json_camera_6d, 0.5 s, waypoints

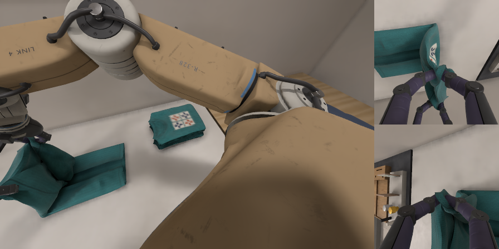R -491 48 380, -62 38 68, 77 16 62, 1, tips 0 1 145, 0 19 145. L -431 159 289, -28 33 90, -92 15 -35, 1, tips 0 10 146, 0 -7 145. Base. Head -54 49. Camera 496, 0 -65 -76
{"right": {"position": [-0.491, 0.048, 0.380], "rotation": [-0.130, -0.910, 0.393, 0.772, 0.156, 0.617], "gripper": 0.001, "thumb": [0.000, 0.001, 0.145], "index": [0.000, 0.019, 0.145]}, "left": {"position": [-0.431, 0.159, 0.289], "rotation": [0.253, 0.930, -0.266, -0.924, 0.152, -0.350], "gripper": 0.001, "thumb": [0.000, 0.010, 0.146], "index": [0.000, -0.007, 0.145]}, "base": [0.000, 0.000, 0.000], "head": [-0.949, 0.862]}

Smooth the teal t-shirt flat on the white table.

{"right": {"position": [-0.485, 0.050, 0.387], "rotation": [-0.132, -0.910, 0.393, 0.775, 0.153, 0.614], "gripper": 0.000, "thumb": [0.000, 0.011, 0.139], "index": [0.000, 0.005, 0.141]}, "left": {"position": [-0.424, 0.161, 0.296], "rotation": [0.250, 0.931, -0.265, -0.923, 0.147, -0.354], "gripper": 0.000, "thumb": [0.000, -0.002, 0.140], "index": [0.000, 0.009, 0.138]}, "base": [0.000, 0.000, 0.000], "head": [-0.948, 0.862]}
